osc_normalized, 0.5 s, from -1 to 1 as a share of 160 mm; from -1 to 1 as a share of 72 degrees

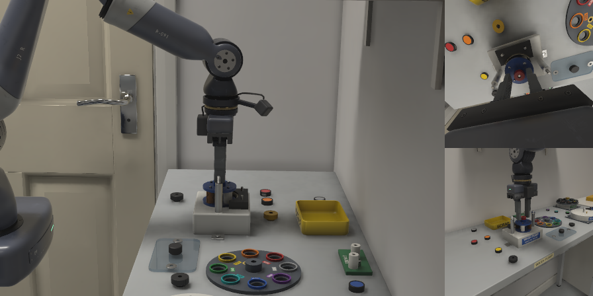R 515 60 953, -1 0 -100, -4 -100 0, 33. Camera 499 -1178 1340, 2 96 -26, 100 -1 1

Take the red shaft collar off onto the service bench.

[0.001, -0.002, 0.038, 0.000, 0.000, 0.000, 0.79]
